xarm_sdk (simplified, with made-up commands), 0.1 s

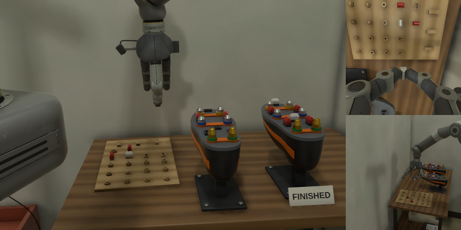R 676 56 190, 4 1 -100, 88 46 4, 7, tips 0 -17 176, 30 106 170, 0 14 179, -30 106 171. Base. Camera -159 -379 427, 86 40 -30, 41 -91 -3
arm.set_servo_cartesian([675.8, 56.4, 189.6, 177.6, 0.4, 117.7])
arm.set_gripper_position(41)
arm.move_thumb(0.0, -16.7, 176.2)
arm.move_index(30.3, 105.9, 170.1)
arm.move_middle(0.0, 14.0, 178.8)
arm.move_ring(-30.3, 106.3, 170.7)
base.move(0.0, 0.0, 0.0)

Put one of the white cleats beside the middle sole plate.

arm.set_servo_cartesian([686.3, 0.0, 208.3, 178.0, 0.1, 117.3])
arm.set_gripper_position(0)
arm.move_thumb(0.0, -11.2, 174.4)
arm.move_middle(0.0, 5.3, 175.7)
arm.move_ring(-30.3, 106.2, 170.8)
base.move(-0.1, 0.0, 0.0)
